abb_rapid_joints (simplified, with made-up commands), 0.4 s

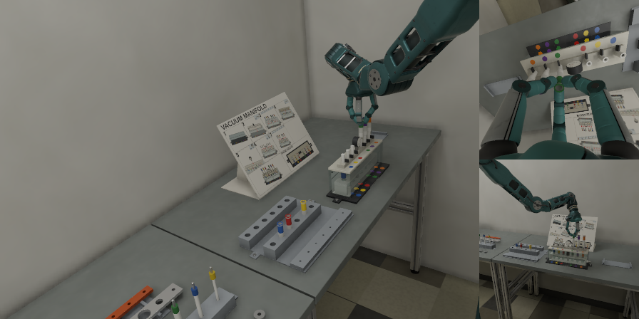R joints 7 40 62 -42 -106 -90, 565 -132 216, -1 -1 -100, 30 96 -1, 10, tips 0 -13 151, 12 7 150, -12 7 150. Torso joints 828. Base. Camera -405 653 674, 86 -29 -41, -38 -91 -15
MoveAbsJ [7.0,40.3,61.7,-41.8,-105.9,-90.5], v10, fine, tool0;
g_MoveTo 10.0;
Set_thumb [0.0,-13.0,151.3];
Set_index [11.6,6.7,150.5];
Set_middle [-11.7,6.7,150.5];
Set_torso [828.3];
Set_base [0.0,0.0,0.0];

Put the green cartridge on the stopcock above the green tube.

MoveAbsJ [7.0,40.3,60.3,-41.5,-104.7,-89.4], v20, fine, tool0;
g_MoveTo 0.0;
Set_thumb [0.0,-3.7,146.9];
Set_index [-2.1,-0.1,142.7];
Set_middle [1.3,0.7,142.7];
Set_base [-0.2,0.0,0.0];
